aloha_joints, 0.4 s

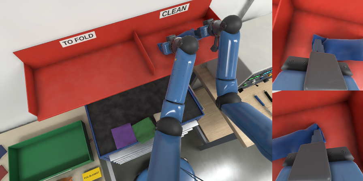R joints 15 44 92 10 -96 -10, 730 -353 354, 66 0 -75, -1 -100 0, 0. L joints -37 56 67 -24 -86 30, 715 -151 356, 69 -1 -72, -1 -100 0, 0. Torso joints 844. Base. Camera 244 177 991, 42 -15 -90, -38 -93 -2
[-0.647, 0.972, 1.173, -0.425, -1.501, 0.526, 0.00, 0.265, 0.774, 1.610, 0.172, -1.682, -0.176, 0.00, 0.844, 0.000, 0.000, 0.000]

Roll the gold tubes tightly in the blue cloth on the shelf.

[-0.637, 0.999, 1.106, -0.420, -1.465, 0.533, 0.00, 0.262, 0.790, 1.558, 0.166, -1.654, -0.180, 0.00, 0.844, 0.000, 0.000, 0.000]
